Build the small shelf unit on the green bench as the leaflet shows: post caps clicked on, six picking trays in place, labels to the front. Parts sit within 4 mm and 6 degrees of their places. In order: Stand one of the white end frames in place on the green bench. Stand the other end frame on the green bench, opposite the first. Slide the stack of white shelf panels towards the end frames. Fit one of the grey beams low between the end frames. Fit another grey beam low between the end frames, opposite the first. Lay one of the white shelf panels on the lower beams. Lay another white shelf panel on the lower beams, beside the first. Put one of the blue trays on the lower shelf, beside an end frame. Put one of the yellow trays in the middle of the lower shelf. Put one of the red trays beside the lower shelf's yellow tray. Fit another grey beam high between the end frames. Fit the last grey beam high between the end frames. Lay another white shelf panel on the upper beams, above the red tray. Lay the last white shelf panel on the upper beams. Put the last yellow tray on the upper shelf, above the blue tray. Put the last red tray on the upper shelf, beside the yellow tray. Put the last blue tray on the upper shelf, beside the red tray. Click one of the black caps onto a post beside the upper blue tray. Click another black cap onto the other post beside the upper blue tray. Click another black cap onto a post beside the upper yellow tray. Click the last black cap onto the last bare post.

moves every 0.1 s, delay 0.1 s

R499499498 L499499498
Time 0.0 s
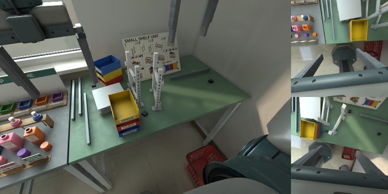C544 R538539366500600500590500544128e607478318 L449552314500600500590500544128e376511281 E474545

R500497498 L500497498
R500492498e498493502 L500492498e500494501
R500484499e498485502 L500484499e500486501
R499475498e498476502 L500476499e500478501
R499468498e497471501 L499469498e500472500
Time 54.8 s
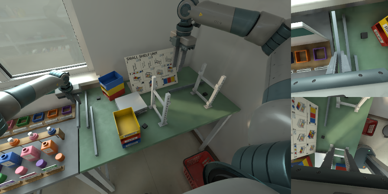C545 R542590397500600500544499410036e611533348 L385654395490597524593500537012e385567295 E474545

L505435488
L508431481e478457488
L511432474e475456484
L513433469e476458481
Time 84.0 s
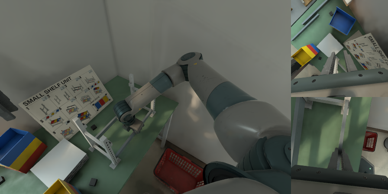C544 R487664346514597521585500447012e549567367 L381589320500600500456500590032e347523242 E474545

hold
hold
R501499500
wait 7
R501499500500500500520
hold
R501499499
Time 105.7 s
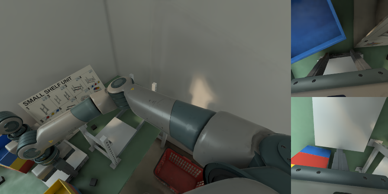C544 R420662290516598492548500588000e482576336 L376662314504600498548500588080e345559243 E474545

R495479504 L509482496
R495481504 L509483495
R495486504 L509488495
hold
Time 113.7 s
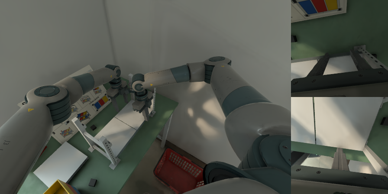C545 R503656361515598491554500584000e576570363 L461657388507600496554500584080e429568313 E474545

hold
hold
hold
hold
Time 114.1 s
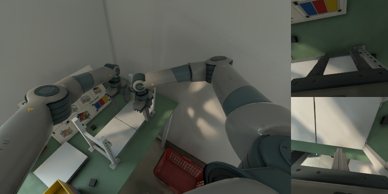C545 R504656361515598491554500584000e576569363 L461656388507600495554500584080e429568313 E474545

hold
hold
R499499498 L498499496
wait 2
R499499498
hold
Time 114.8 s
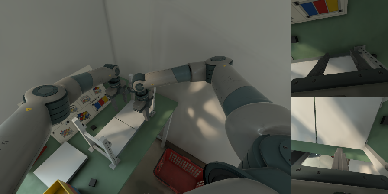C545 R503656361515598491554500584000e576570363 L460656388507600495554500584080e428567313 E474545

hold
R500490498 L500490497
R499479499 L499479497
R499461499 L499460498
R500447499 L499445498
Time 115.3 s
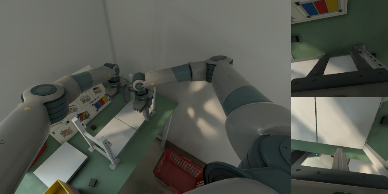C545 R503652361515598491554500584000e577567363 L460653388507600495554500584080e426564312 E474545

R503436500501501500500 L498434497
R508432501501503500500 L496431494500499500497
R517433504502509502500 L490438488500495500500
R526436507502515503500e535467491 L481449480500491500495
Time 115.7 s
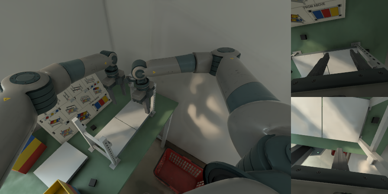C545 R505633361514599492555499583000e581557363 L460633387507600496553500585077e420551312 E474545

R533439510503519504500 L470464470500485501500
R536441511504521504500 L461476462500480501494
R538442511504522504500 L454485456500477500500e435478471
R539443512505522504500 L450490453500476500495
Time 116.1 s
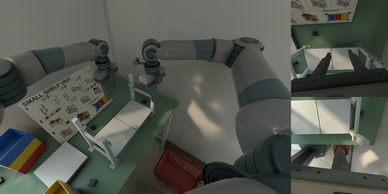C545 R515613365508599493571499570000e596547358 L450622379506600498539500592066e400541305 E474545

R539443512505521504500 L449492452499475500500
R538446512505520503500e537480478 L449492453499475500495
R531455509504517502500 L448493454499475501500
R523466507503513501500 L447493456499475501495
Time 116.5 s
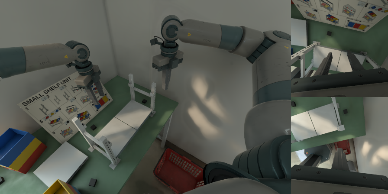C545 R528595369501600498586500551000e609541351 L434619364506600500512499599056e381535293 E474545

R513480503 L446493457499475501500
R506489502501503500500 L445492459499475501494
R502496500 L444491460499475501500
L444489462499475501495e465489456
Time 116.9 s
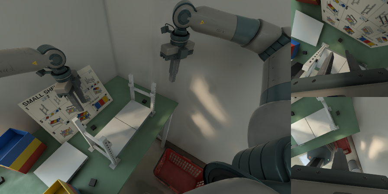C545 R532589371500600500590500544000e612539349 L417617351505600501484499599045e366532278 E474545

L443487464499475501500e468488455
L443487465499475501495
L442488466499475501500
L441490467499476501494
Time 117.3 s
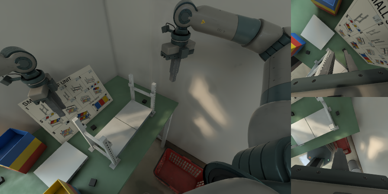C544 R533589371500600500590500544000e612539349 L399613340504600502457500590035e355528263 E474545

L439494470499476501500
L439497472499475501495
L438500474499475501500e483503464
L437502474499475501500e485503465
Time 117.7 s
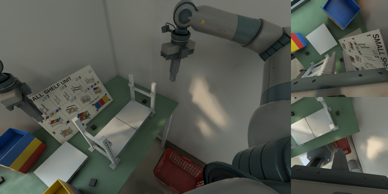C544 R533589371500600500590500544000e612539349 L380611331502600502434500575024e348529249 E474545

L437506475499475501500e487506469
L437510476499476501500e489509474
L437516478499476501500
L436521479499476501497
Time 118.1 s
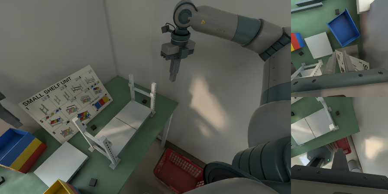C544 R533589371501600500590500544000e612539349 L359613323501600501416500554024e344531238 E474545

L437524480499476501500
L439525481499477501500
L450521484499481501500
L462516487499486501500
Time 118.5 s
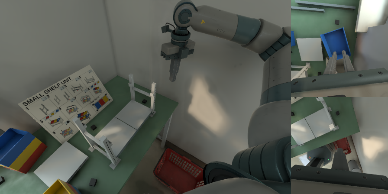C544 R533589371501600500590500544000e612539349 L339621317501600500405501530021e342536233 E474545

L478508493500492501500
L490503496500496501500
hold
hold
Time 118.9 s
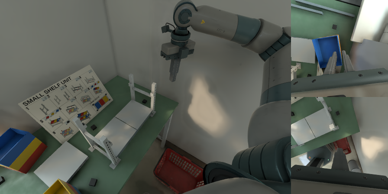C544 R533589371501600500590500544000e613539349 L332624315501600500402501521021e341538232 E474545

hold
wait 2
L501499500
L502499501
R501499500
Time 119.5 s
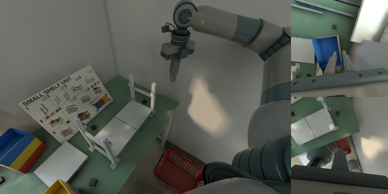C544 R533589371501600500590500544000e612539349 L331624315500600500402500521021e341538232 E474545

hold
hold
hold
L501506499e501501504
L500514499e501504506
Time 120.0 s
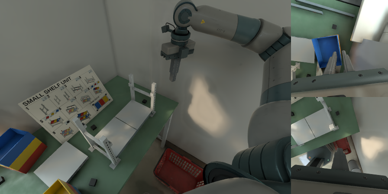C544 R533589372501600500590500544000e612539349 L332624315500600500402500521021e341538233 E474545

L500525499e501509507
L500532499e501513508
L501531499
L501525499
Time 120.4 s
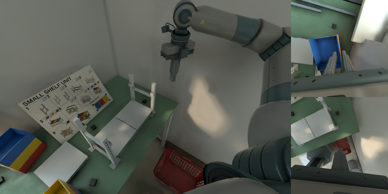C544 R533589372501600500590500544000e612539349 L332633315500600499402500521021e341541234 E474545

L501515499
hold
hold
L501499499501500500478
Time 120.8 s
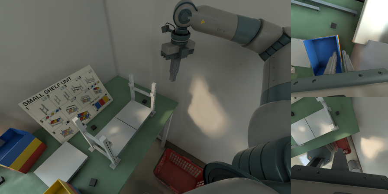C544 R533589372501600500590500544000e612539349 L332638315500600500402500521021e342543235 E474545

hold
L500499499
hold
L500498499
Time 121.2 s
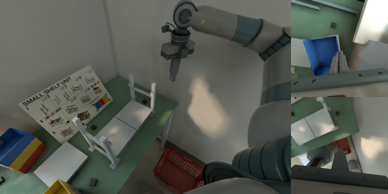C544 R533589372501600500590500544000e612539349 L332638315500600500402500521002e341543235 E474545

L501494499
L501489499
L501480499
L501474499
L501474499
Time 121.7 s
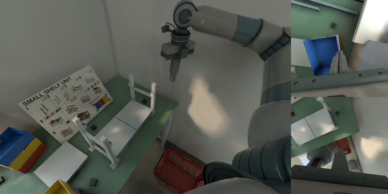C544 R533589372501600500590500544000e613539349 L332634315500600500402500521002e341541233 E474545

L501478499
hold
hold
L500497499
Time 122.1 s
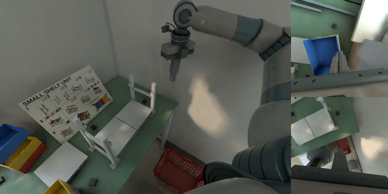C544 R533589372501600500590500544000e612539349 L332628315500600500402500521002e341539233 E474545

hold
hold
hold
L504491499500499500500
L510482500500498500500
